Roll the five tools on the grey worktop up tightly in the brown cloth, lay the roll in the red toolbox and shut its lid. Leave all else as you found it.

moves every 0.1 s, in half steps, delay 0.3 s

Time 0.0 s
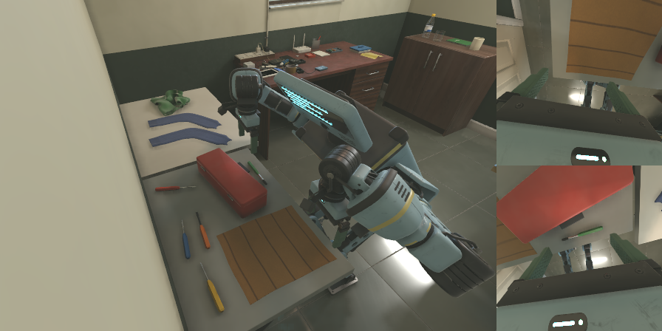C539 R499639452500600500463500593110e503615522 L550646362501600500463500593110e607627323

hold
R500496500 L500496500
R502486501e491506492 L502486501e503486502
R504472500e490502489 L502472501e505472503
R503462499499500502500e498480492 L502462501499500502500e505462503
R500454500e507462497 L502456501e504458505
R500446500e511452497 L502446501e503452507
R500450500e511454498 L500450500e503452507
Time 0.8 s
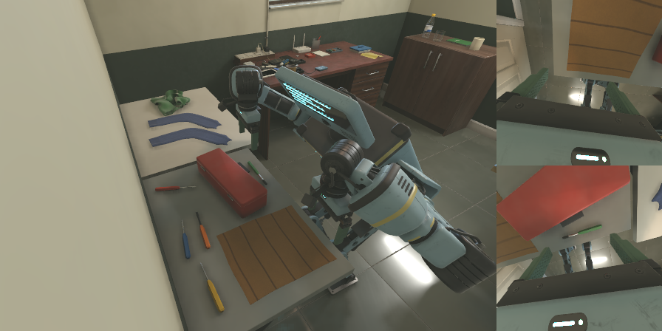C539 R499634453500600500463500593110e502615521 L550641362500600500463500593110e607624324

R500454500e510456499 L498454499e503454507
R500462500e509460501 L500460500e504460505
R500462500e507460500 L500462500e502462504
R500460500e507460500 L498460499e502460504
R500458500e507458500 L498458499e504458505
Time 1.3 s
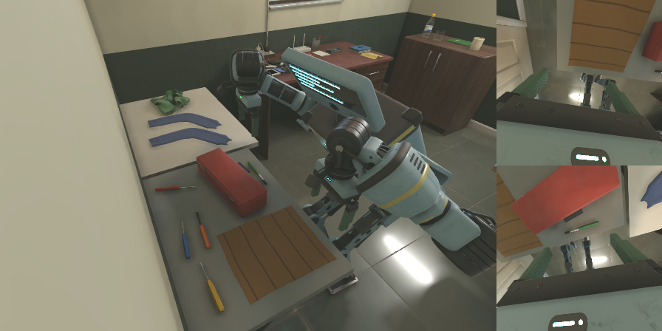C539 R499620453499600500463500593110e505603520 L551628362500600500463500593110e608611326

R498460499e507458500 L500460500e504458505
R498458499e508456498 L500458500e504458505
R498460499e507458500 L500460500e504460505
R500460500e507460500 L500462500e502460504
R500460500e507460500 L498460499e502458504
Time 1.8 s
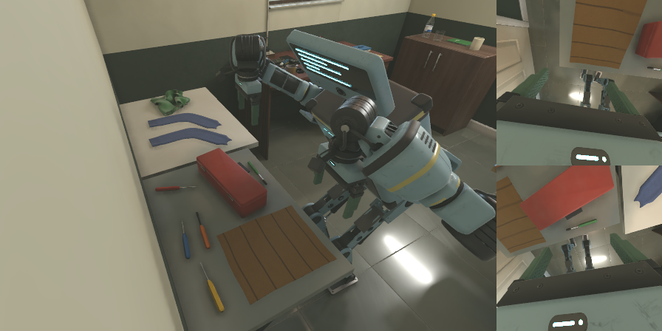C539 R499609453499600500463500593110e507592520 L550616362500600500463500593110e609600327

R500462500e507460500 L498460499e502460504
R497464501e506462499 L500462500e502462504
R497470501e504466500 L500470500e503464502
R498480499e502472501 L498482499501500498500e504472500
R498494499501500498500e500486500
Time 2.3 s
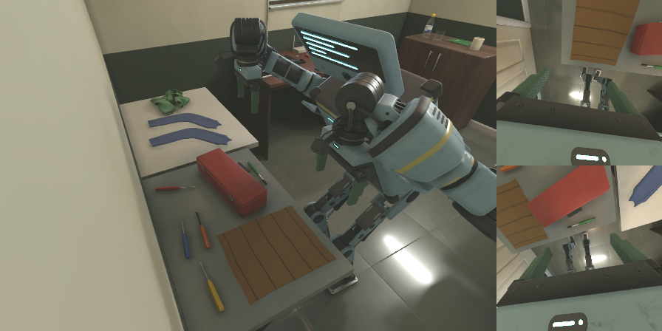C539 R499598453499600500463500593110e509580519 L550605362500600500463500593110e609588328

hold
R500500500
hold
hold
E499501
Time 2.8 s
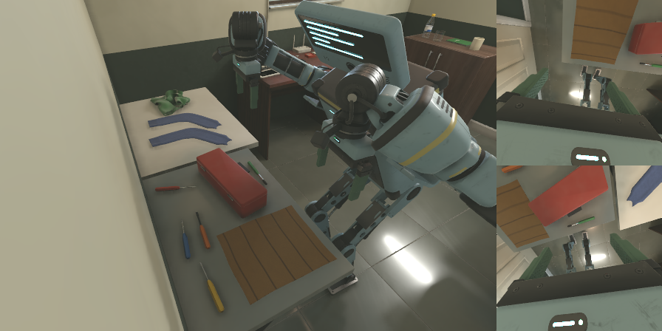C539 R499595452500600501463500593110e509575520 L550602362501600500463500593110e610583328

E484511
E457528
E430546
E420553
E433544
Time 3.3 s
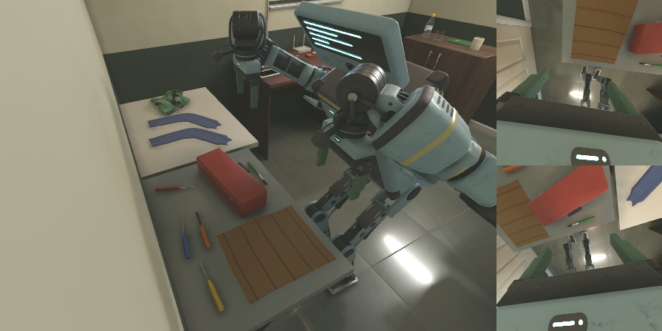C539 R499595452500600500463500593110e509575520 L550602362501600500463500593110e610583328

hold
hold
hold
hold
hold
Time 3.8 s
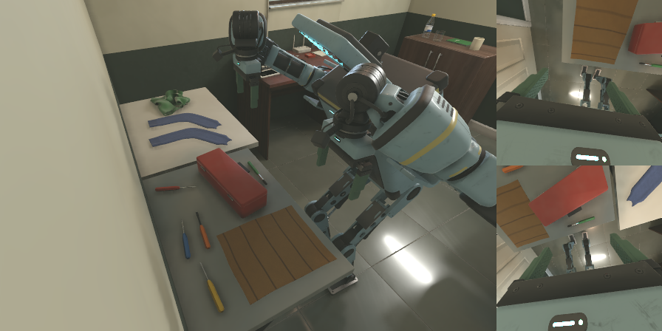C539 R499595452500600500463500593110e509575520 L550602362501600500463500593110e610583328

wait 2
B501501500
B504505502
B508512505
B512519507
B516525508
B519529510
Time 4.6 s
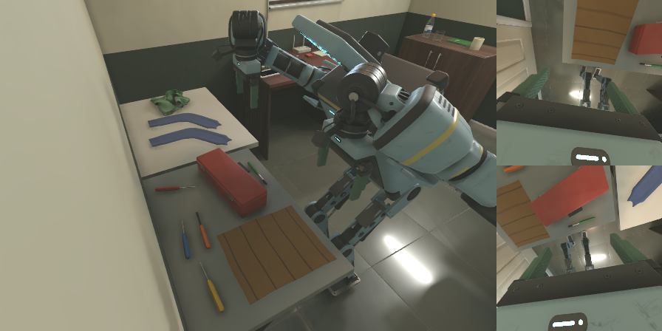C539 R498595451500600500463500593110e509575518 L550602360501600500463500593110e610583327

B521531512
B522533512
B522534512
B521533512
B520531512
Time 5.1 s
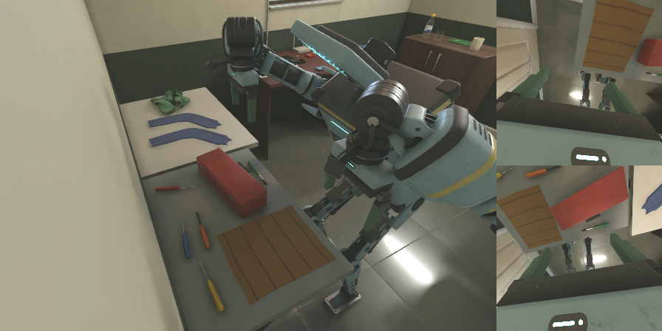C539 R496595428500600500459500591110e504575498 L551602340501600500459500591110e612583311

B518527510
B515522508
B511517506
B507510504
B502504502
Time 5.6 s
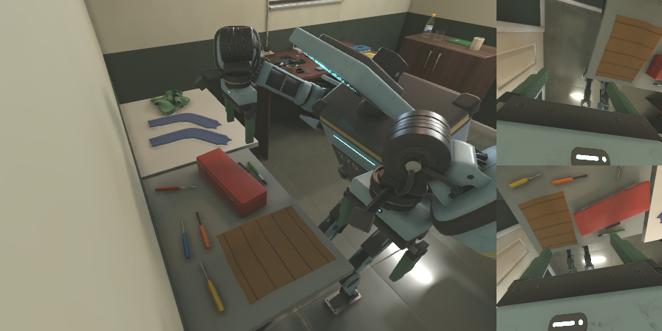C539 R494595402500600501456499590110e499575472 L553602316501600500455500590110e615583290

hold
hold
hold
hold
hold
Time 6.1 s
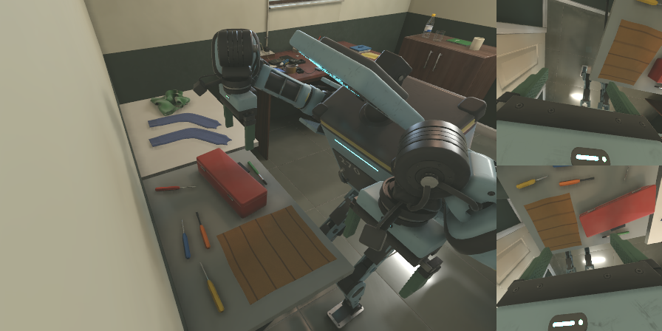C539 R494595397500600500455500589110e498575465 L554602312501600500455500589110e616583284

R502500501
R505502497497500497500
R509502490493500494500
R515504485490502491500e498502506
R520504481489502488500e498502506
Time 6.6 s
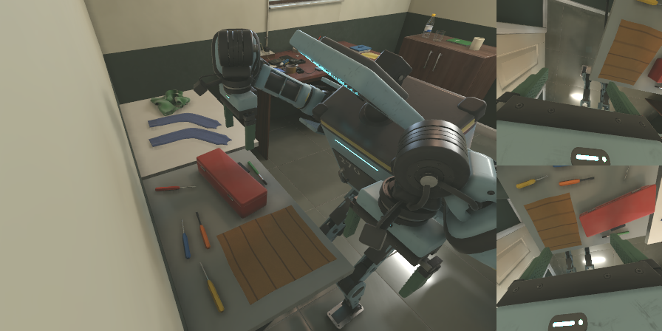C539 R494595397500600500455500589110e498575465 L553602312501600500455500589110e616583284

R526504476485504485500e496506505
R531502471482504482500e496508507
R538500469479506477500e495508511
R545496467479508473500e494510513
R547492466478508469500e494512513
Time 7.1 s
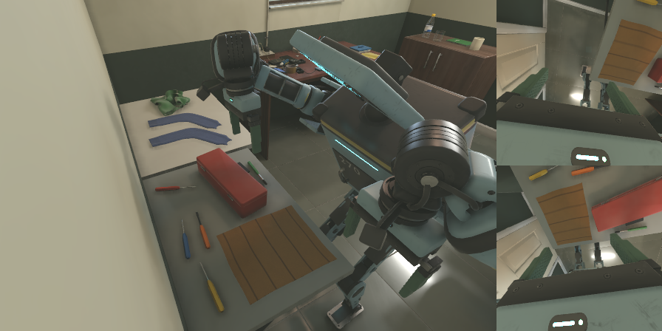C539 R499596391511599489458515589110e497576466 L553602312501600500455500589110e616582284

R552486465477510464500e492516512
R556478464476514460500e492516514
R556468464475516455500e493512517
R555460466476516452500e493514517
R553450467478518446500e493516517
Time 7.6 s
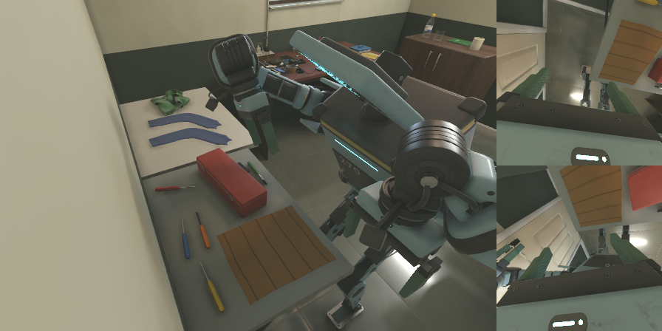C539 R512593382536587467474543586110e496579469 L553602312501600500455500589110e616583284

R549440468482522441500e493518519
R539432472483522437500e493520519
R530424475486524434500e493520523
R516420480489524428500e494518521
R503418482492524425500e494520521
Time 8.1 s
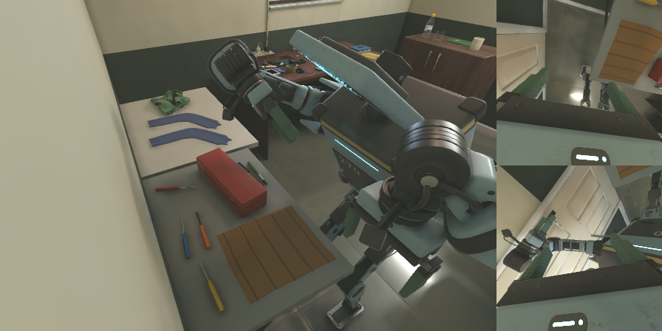C539 R527580372563553443516563576110e494583473 L553602312501600500455500589110e616583284

R486422484495526422500e493524523
R472426488500526421500e493526523
R457434490502526420500e495522524
R443446490505526418500e496520520
R429462492509524417500e496522520
